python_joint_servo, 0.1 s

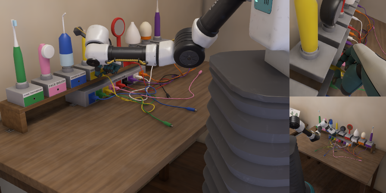R joints 21 29 66 -14 -92 124, 426 -595 94, 27 -21 -94, -63 -78 -1, 0, tips 16 35 107, 19 54 109, 6 45 62, -10 43 55, -22 42 50. Torso joints 427. Base. Camera 370 706 533, -8 -92 -38, -100 9 -1
arm.servo_j([0.375, 0.508, 1.149, -0.245, -1.602, 2.158])
arm.gripper.move(0.000)
arm.move_thumb(0.016, 0.035, 0.107)
arm.move_index(0.019, 0.054, 0.109)
arm.move_middle(0.006, 0.045, 0.062)
arm.move_ring(-0.010, 0.043, 0.055)
arm.move_little(-0.022, 0.042, 0.050)
torso.move(0.427)
base.move(0.000, 0.000, 0.000)

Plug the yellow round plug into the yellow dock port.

arm.servo_j([0.398, 0.507, 1.114, -0.252, -1.579, 2.153])
arm.move_thumb(0.022, 0.062, 0.086)
arm.move_index(0.027, 0.026, 0.082)
arm.move_middle(0.006, 0.045, 0.063)
arm.move_little(-0.021, 0.042, 0.050)
